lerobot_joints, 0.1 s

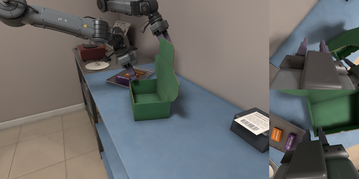R joints 22 7 -78 78 -21 -53 48, 317 126 110, 23 30 -93, 79 -62 0, 30. L joints -32 7 7 123 -1 -61 15, 352 339 234, 50 15 -85, 24 -97 -3, 44. Torso joints 743. Base. Camera 846 -349 425, -65 59 -48, 68 73 -2
{"right_j1.pos": 21.6, "right_j2.pos": 7.5, "right_j3.pos": -77.6, "right_j4.pos": 78.3, "right_j5.pos": -20.7, "right_j6.pos": -53.3, "right_j7.pos": 47.9, "right_grip.pos": 32, "left_j1.pos": -32.3, "left_j2.pos": 6.6, "left_j3.pos": 7.3, "left_j4.pos": 122.8, "left_j5.pos": -1.4, "left_j6.pos": -60.6, "left_j7.pos": 14.6, "left_grip.pos": 46, "t1.pos": 743.4, "forward.pos": 0.0, "left.pos": 0.0, "turn_left.pos": 0.0}

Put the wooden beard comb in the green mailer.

{"right_j1.pos": 20.4, "right_j2.pos": 9.4, "right_j3.pos": -75.0, "right_j4.pos": 84.5, "right_j5.pos": -24.2, "right_j6.pos": -57.5, "right_j7.pos": 49.1, "right_grip.pos": 32, "left_j1.pos": -32.3, "left_j2.pos": 6.6, "left_j3.pos": 7.2, "left_j4.pos": 122.8, "left_j5.pos": -1.4, "left_j6.pos": -60.7, "left_j7.pos": 14.6, "left_grip.pos": 46, "t1.pos": 743.3, "forward.pos": 0.0, "left.pos": 0.0, "turn_left.pos": 0.0}
